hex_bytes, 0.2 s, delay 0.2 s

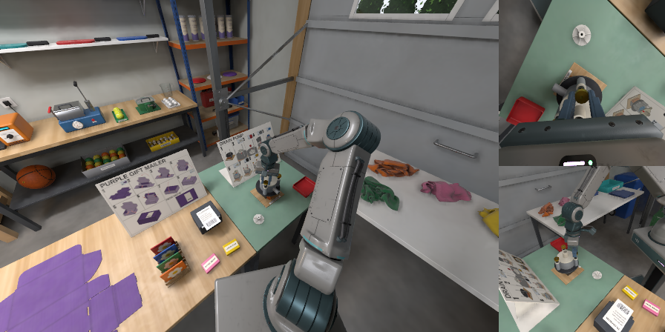R 87 653 584, -1 100 1, -98 -1 19, 24. Base. Camera 821, 0 68 73, 100 0 0

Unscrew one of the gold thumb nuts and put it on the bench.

8BF6ED836807808BB4FFF800800800
